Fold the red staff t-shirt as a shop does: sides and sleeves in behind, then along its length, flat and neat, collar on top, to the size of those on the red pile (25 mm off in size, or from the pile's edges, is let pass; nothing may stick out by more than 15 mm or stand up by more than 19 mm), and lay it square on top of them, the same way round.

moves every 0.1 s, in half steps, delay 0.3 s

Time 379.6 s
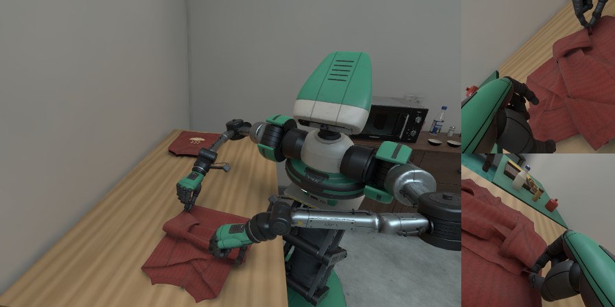C524 R466644440485594469458466416000t516540623i517554624m506545563r490543556l478541551e511604555 L503636378483598504595518475039t515490624i515415626m506457574r490460566l479461559e615577352

L540510511504500511500t500497500i500505500
L538512512505500510500t500497500i500505500
L536512510503500508500t500496500i500506500
L533514508503500508500t500496500
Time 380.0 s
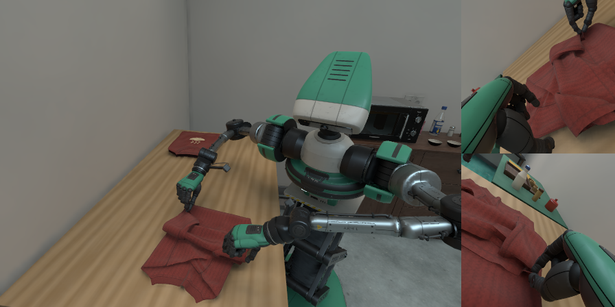C524 R466644440485594469458466416000t516540623i517554624m506545563r490543556l478541551e511604555 L511636380475597506593526476033t515487624i515420626m506457574r490460566l479461559e625577350

L530514508502500507500t500496500i500505500
L527516508502500507500t500496500
L522514508502500507500t500496500
L512508505t500498500i500503499
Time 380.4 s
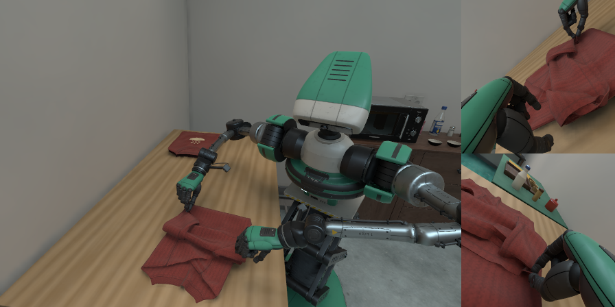C524 R466644440485594469458466416000t516540623i517554624m506545563r490543556l478541551e511604555 L518639382468594508591533476026t515483624i515427626m506457574r490460566l479461559e634580349

Lt501494499i501507498m500500498r500499499l500500499
L500500500t500498500i499500500m500499500r499500500l500501500
Li499498500
Lm500500501r500500501l500500501
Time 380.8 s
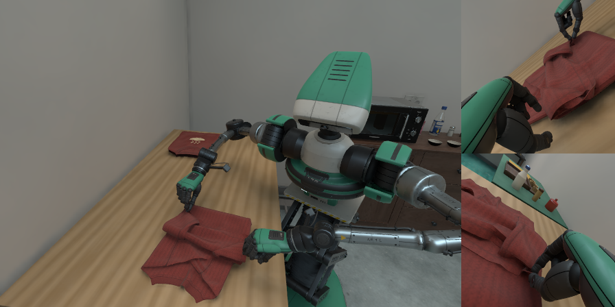C524 R467644440485594469458466416000t516540623i517554624m506545563r490543556l478541551e511604555 L523641384464593509590537477020t515479624i515430626m506457574r490460566l479461559e639584349

L502506501500500503500i500499500
L500512503502500504500
L500518503502500507500
L496518502502500507500
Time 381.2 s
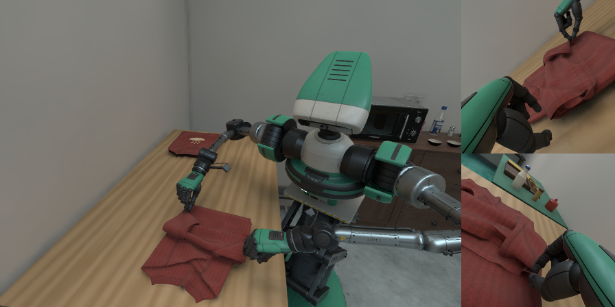C524 R466644440485594469458466416000t516540623i517554624m506545563r490543556l478541551e511604555 L523641384464593509590537477019t515477624i515430625m506456574r490460566l479461559e639583349

L495520503502500510500
L493520505502500510500
L493518505504500511500
L490516505504500511500
